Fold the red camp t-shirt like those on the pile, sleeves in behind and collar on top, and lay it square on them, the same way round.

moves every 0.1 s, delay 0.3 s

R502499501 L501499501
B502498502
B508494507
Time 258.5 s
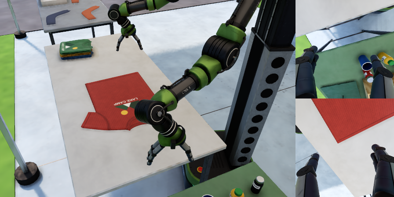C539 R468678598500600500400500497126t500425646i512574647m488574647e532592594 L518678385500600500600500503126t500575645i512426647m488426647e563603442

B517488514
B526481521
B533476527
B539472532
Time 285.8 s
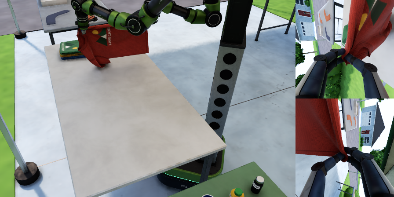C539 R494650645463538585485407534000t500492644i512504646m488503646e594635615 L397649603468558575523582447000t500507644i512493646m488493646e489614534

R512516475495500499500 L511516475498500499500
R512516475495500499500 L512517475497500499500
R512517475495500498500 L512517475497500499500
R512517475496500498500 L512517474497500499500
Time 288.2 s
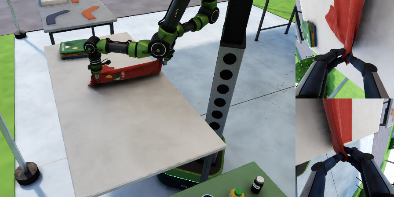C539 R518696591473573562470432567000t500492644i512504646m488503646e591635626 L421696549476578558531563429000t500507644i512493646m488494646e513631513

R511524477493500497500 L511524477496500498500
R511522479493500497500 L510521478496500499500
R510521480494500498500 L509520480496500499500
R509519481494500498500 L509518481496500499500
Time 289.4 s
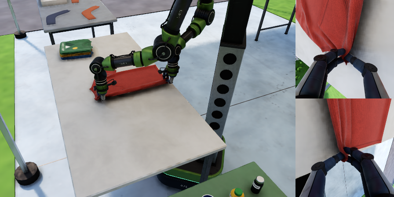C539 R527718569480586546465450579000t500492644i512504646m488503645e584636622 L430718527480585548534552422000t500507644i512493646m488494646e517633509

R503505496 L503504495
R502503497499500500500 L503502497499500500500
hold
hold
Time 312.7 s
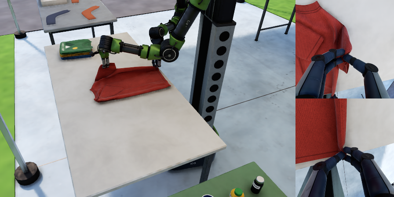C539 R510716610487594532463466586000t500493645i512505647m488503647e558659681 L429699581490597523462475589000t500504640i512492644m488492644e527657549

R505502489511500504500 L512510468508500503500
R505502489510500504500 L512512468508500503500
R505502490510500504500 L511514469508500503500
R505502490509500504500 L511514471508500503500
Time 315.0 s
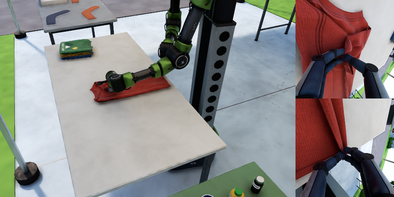C539 R515719600473571565472429565000t500493645i512505647m488503647e541665659 L441717548478582552467443576000t500504640i512492644m488493644e537660536

hold
L501500501
hold
hold
L500499501
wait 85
Li500518492
hold
hold
Li500518491m500518491
hold
hold
hold
hold
Rt500528482i500477486m500478487 Lt500482490i500516492m500516492
Rt500515491i500489493m500490494 Lt500493496i500507496m500507496
Rt500495498i500507498m500508498 Lt500509503i500494501m500493501
Rt500485501i500515500m500517500 Lt500517504i500487502m500487502
Rt500483501i500517500m500518500 Lt500519505i500486502m500485502
Rt500486502m500515501 Lt500513503m500489502
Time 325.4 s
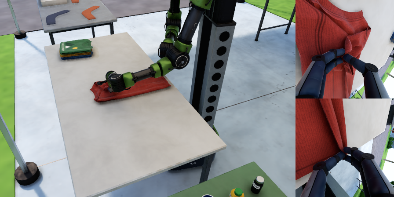C539 R515719600473571565472429565000t500493644i512507646m488505646e541665659 L441717548478582552467443576000t500505641i512491644m488492644e537660536

Rt500495500i500505500m500506500 Lt500505501i500496501m500496501
Rm500501500
Rt500501500 Lt500499500
hold
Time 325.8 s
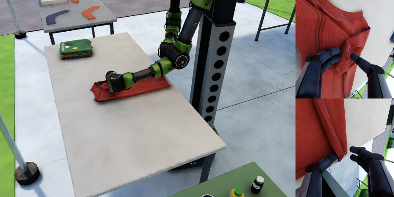C539 R515719600473571565472429565027t500477645i512521646m488521646e541665659 L441717548478582552467443576026t500522645i512479647m488479647e537660536

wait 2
L501499500
R501499499 L502499498
R502499497 L503499495
R504499494 L505499492
R505499492 L506498490
R505499491 L506497488
R504498492 L506497487
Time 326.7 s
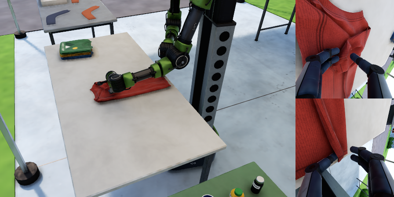C539 R515719599473571565472429565027t500478645i512521646m488521646e541665658 L441717547478582552467443576026t500522645i512479647m488479647e537660536

R505497492498500499500 L507496487499500500500
R505495491495500499500 L507496487498500499500
R505494490493499498500 L508495487497500499500
R505493492491499497500 L508494487497500499500
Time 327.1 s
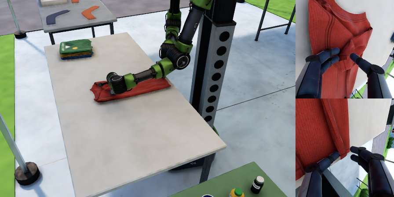C539 R516719596473570565472429565027t500478645i512521646m488521646e541665656 L443716543478582552467443576026t500522645i512479647m488479647e538660535

R504492494490500496500 L509493487496500498500
R503491496489500496500 L509493487495500498500
R501490499488500495500 L510491489493500497500
R500489501487500495500 L512489490493500497500
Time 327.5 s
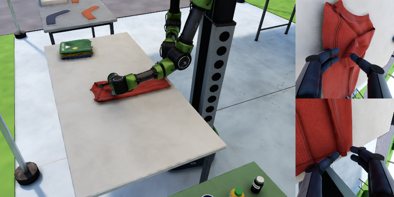C539 R518717593474576560470435569027t500478645i512521646m488521646e541665657 L446715538478584550467446577026t500522645i512479647m488479647e539661534

R499488503487500494500 L514486491492500497500
R499487504486500494500 L516484492492500497500
R498486505486500494500 L519481494491500496500
R497486506486500494500 L520480496491500496500
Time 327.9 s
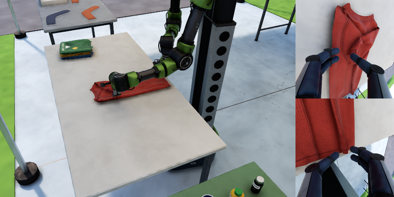C539 R518714591479585548466447578027t500478645i512521646m488521646e542664662 L449712533481588544465453581026t500522645i512479647m488479647e542661535

R497485506487500495500 L521478497492500496500
R497486507488500495500 L521479498492500497500
R497488507489500496500 L519481498493500497500
R497490507491500496500 L516485499495500497500
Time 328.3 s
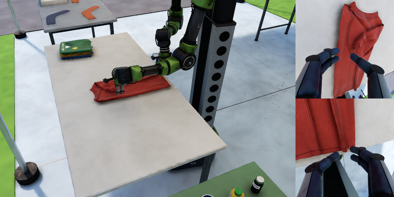C539 R518710592486593533463464586027t500478645i512521646m488521646e546663670 L455706530485593534463463585026t500522645i512479647m488479647e546663537

R497492505494500497500 L512488500497500498500
R498494504496500498500 L509492500498500499500
L505495500
hold
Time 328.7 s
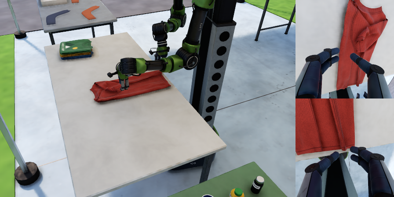C539 R516705595492598518461480590027t500478645i512521646m488521646e551662676 L462699529489596525462472588026t500522645i512479647m488479647e551664540

hold
hold
L499499503499501499500t500503500i500498500m500498500
L497499507497502499500
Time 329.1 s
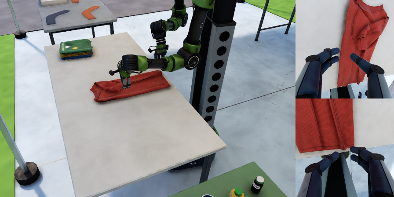C539 R516704595493598516461483590027t500478645i512521646m488521646e552661677 L464698529489596524461473588026t500522645i512479647m488479647e552664540

L494500512496503499500
L492500516494503499500t500501500
L489500520493504498500m500499500
L487501523491505498500
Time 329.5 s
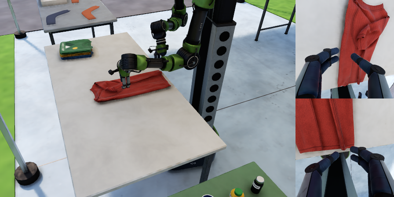C539 R516704595493598516461483590027t500478645i512521646m488521646e552661677 L463698531491597522463476590030t500525645i512477647m488477647e551664540

L486502525490507497500
L485503526489507497500
L485504526489507497500
L485505525489507497500
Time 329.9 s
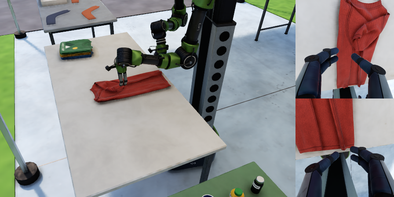C539 R516704595493598516461483590027t500478645i512521646m488521646e552661677 L458698538495599512468487594031t500525645i512477647m488477647e547663541

L486506523489508497500
L487506521488508497500
L488507519488508497500
L489508517489507498500
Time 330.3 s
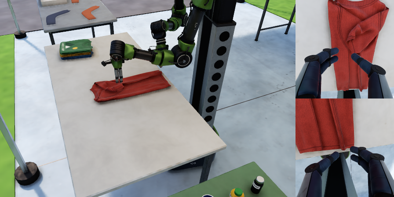C539 R516704595493598516461483590027t500478645i512521646m488521646e552661677 L453700546499600500475500597031t500525645i512477647m488476647e542662543

L490508514489507498500
L492508511489507498500
L493509508489507499500
L494511506490507499500
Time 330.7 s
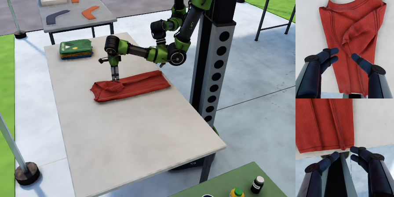C539 R516704595493598516461483590027t500478645i512521646m488521646e552661677 L448703552502599484486516598031t500525645i512477647m488476647e535660546

L494513505490506499500
L495516504491506499500
L496519504491506500500
L495519503492506501500
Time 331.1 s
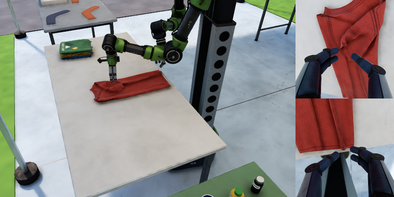C539 R516704595493598516461483590027t500478645i512521646m488521646e552661677 L446707554502596471494529595031t500525645i512477647m488476647e531659549

L496517502493505501500
L496515500494504501500
L496511498495503500500
L496507497
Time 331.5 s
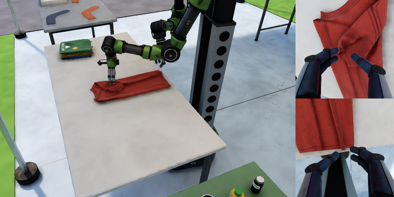C539 R516704595493598516461483590027t500478645i512521646m488521646e552661677 L443714555500592461501539592031t500525645i512477647m488476647e529658551

L497504493498501500500
L498503489
L499502485
L499501482501500501500
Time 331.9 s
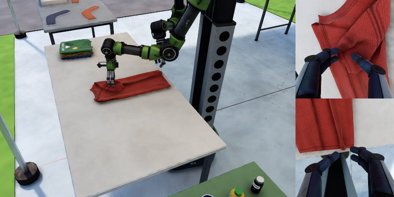C539 R516704595493598516461483590027t500478645i512521646m488521646e552661677 L442717554499590457503543590031t500525645i512477647m488476647e528657552

L500501481
L499500481
L499500483
L499499483
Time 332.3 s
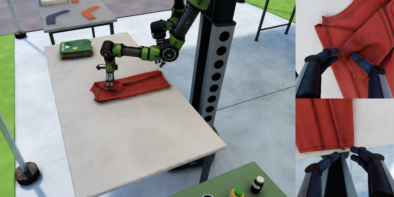C539 R516704595493598516461483590027t500478645i512521646m488521646e552661677 L441718549499590457503543590031t500525645i512477647m488476647e527657550

L498499484
L498499483499500500500
L498499483
L498499483
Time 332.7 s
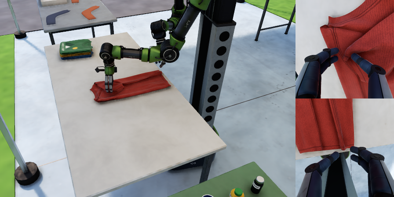C539 R516704595493598516461483590027t500478645i512521646m488521646e552661677 L441718543499590457503543590031t500525645i512477647m488476647e527657548

L499499484
L500499486
L502498488501499500500
L503496490503498500500
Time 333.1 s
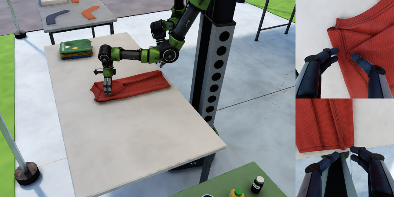C539 R516704595493598516461483590027t500478645i512521646m488521646e552661677 L440718536499590457503543590031t500525645i512477647m488476647e526657546

L503493491504497500500
L504490491505496500500
L504486491506496500500
L504483492507495500500
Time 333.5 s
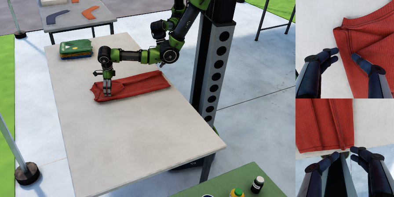C539 R516704595493598516461483590027t500478645i512521646m488521646e552661677 L440717533499591459502541591031t500525645i512477647m488476647e526657545

L504481493507495500500
L503481494506495500500
L503482495506496500500
L503484496505497500500
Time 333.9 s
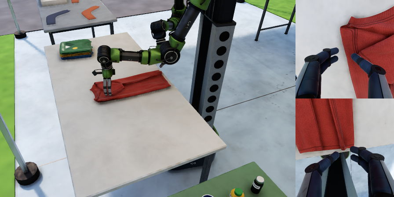C539 R516704595493598516461483590027t500478645i512521646m488521646e552661677 L441713530501594466497534594031t500525645i512477647m488476647e527657543

L503487497503498500500
L502491499502498500500
hold
L501497500
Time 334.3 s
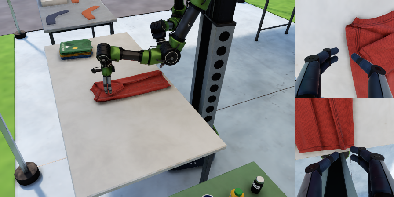C539 R516704595493598516461483590027t500478645i512521646m488521646e552661677 L442707528503596472493528596031t500525645i512477647m488476647e527657541

hold
hold
hold
R496500500t500497500i500503500m500503500 L500500500501500501500
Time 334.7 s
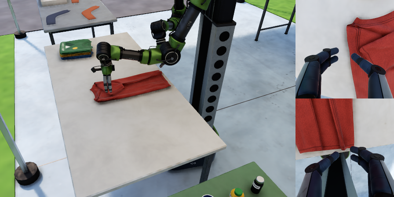C539 R516704595493598516461483590027t500478645i512521646m488521646e552661677 L442705528503596474491527596031t500525645i512477647m488476647e527657540

R490500499499500500500 L499500500501499501500
R483499497 L498500499502498501500
R476499495498500500500t500499500 L497500499503498500500
R468499494498500499500 L497501498504497500500
R462500493497500499500 L496501498504497501500
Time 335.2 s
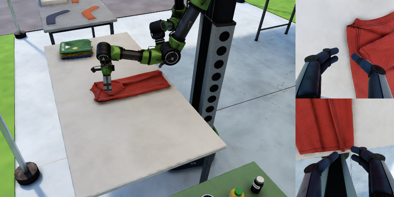C539 R513704595493599515461483590031t500475645i512523646m488524646e552662676 L442705528503597475490526596031t500525645i512477647m488476647e527657540

R456500492497500499500 L495501498505496501500
R452499491497500499500 L494501498505495502500
R450499490497500499500 L494502498506495502500
R450499490496500499500 L494503498506495501500
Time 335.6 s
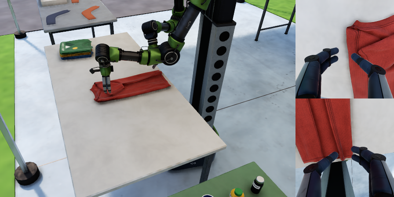C539 R502704592495599512460486591032t500475645i512524646m488524646e551663669 L440706527503598479487521597031t500525645i512477647m488476647e525656539

R451499489496500499500 L494503498506495501500
R451499489496500499500 L495503498506495501500
R451499489497500499500 L496503498505495502500
R452498489497501499500 L495503499505495502500
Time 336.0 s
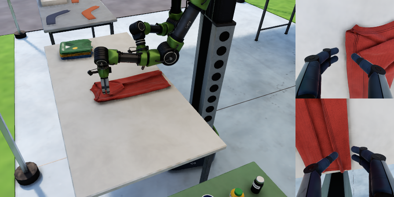C539 R482704588497600508460492591032t500475645i512524646m488524646e541665655 L438707526503599487480513597031t500525645i512477647m488476647e524655537

R453498488496500499500 L496503499505495502500
R454499488496500499500 L496503499505495502500
R454500487496500499500 L497503499505496501500
R454500487496500499500 L497504500505496501500
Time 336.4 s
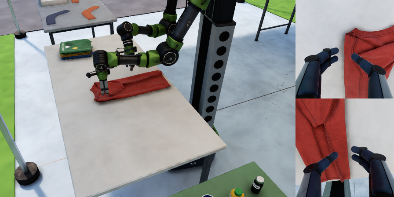C539 R466704584499600504460496592032t500475645i512524646m488524646e531664648 L436708526502600493474507596031t500525645i512477647m488476647e523655536

R452502486496500499500 L497504500505496501500
R451504485496500499500 L497505500504497502500
R451507485496501499500 L497505500503497502500
R454509486496500500500 L497505500503497501500
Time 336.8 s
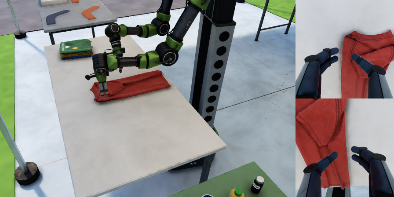C539 R450704579501600499460501592032t500475645i512524646m488524646e517661641 L434710526500600499469501595031t500525645i512477647m488476647e523654534

R458510487496500500500 L498505500503497501500
R463511488496500500500 L498505500503497501500
R471511490 L498505501503498502500
R478511493498500500500 L499505501503498501500
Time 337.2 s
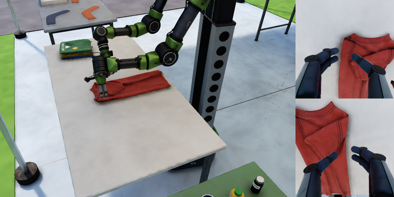C539 R432707573503600495460506592032t500475645i512524646m488524646e502654634 L433712526499600504466496594031t500525645i512477647m488476647e522654534

R485510495 L499505501502498501500
R489509496499500500500 L499504501502498501500
R493508497 L500503501
R495508498499500500500 L500503501501499501500
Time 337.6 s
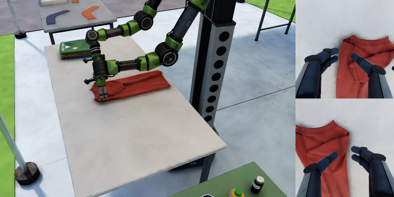C539 R422712569504600492460509591032t500475645i512524646m488524646e490646629 L432714526497600508463492592031t500525645i512477647m488476647e522654533

R498506499 L500502500501499501500
R499504500
L501500501
L501500501
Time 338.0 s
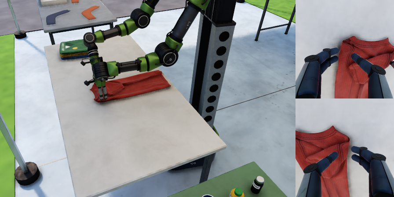C539 R419715568504600491460510591032t500475645i512524646m488524646e485641627 L431716526496599509461490592031t500525645i512477647m488476647e522654532

hold
hold
hold
hold
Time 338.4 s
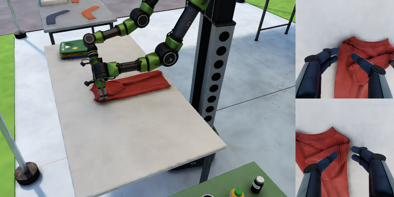C539 R419716568504599491460510591032t500475645i512524646m488524646e485641627 L431716526496599510461489591031t500525645i512477647m488476647e522654532

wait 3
R501500500 L501500501
R501503500 L501503501
R501507500 L501506501
R501510500 L500509501
R501511500499501500500 L500510501500499500500
R500511499 L500511500
R501511500 L501511500
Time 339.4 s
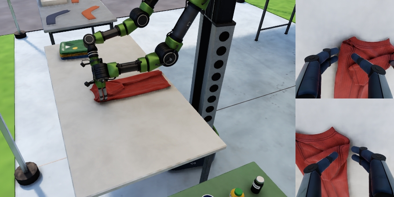C539 R419718568504599491460510591032t500475645i512524646m488524646e484640626 L431718526496599510461489591031t500525645i512477647m488476647e522654532

R500511499 L501510500
R501511500 L501510501
R501509500 L500508501
R502507501m500500501 L501507501
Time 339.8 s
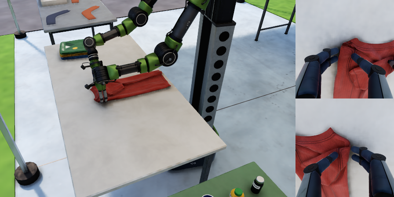C539 R418722567504599490461511591032t500475645i512524646m488524646e481638625 L431722526496599510460489591031t500525645i512477647m488476647e521653532

R502505501i500501501 L501506501i500499500
R502503501i500501502m500501502 L501504501
Ri500502502
R503502501 L501503502i500498501
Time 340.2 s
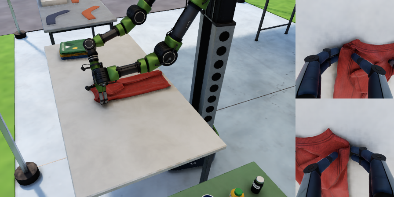C539 R418724567503599490461510591031t500475645i512523645m488523645e479635624 L431724526495599509460490591030t500525645i512477646m488477646e520652532

Rm500502502 Lm500499501
L501502501
R502502501i500503501 Li500498501m500499501
Rm500502501 L501502501
